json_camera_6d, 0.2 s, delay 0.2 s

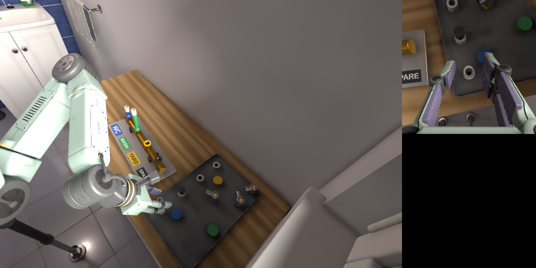R -125 198 589, 37 39 84, 49 69 -53, 42. Base. Camera 688, 10 -65 -75
{"arm": {"position": [-0.125, 0.198, 0.589], "rotation": [0.792, -0.607, -0.070, 0.485, 0.694, -0.531], "gripper": 0.042}, "base": [0.000, 0.000, 0.000]}

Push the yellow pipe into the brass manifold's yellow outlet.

{"arm": {"position": [-0.127, 0.207, 0.599], "rotation": [0.792, -0.606, -0.070, 0.484, 0.694, -0.533], "gripper": 0.042}, "base": [0.000, 0.000, 0.000]}
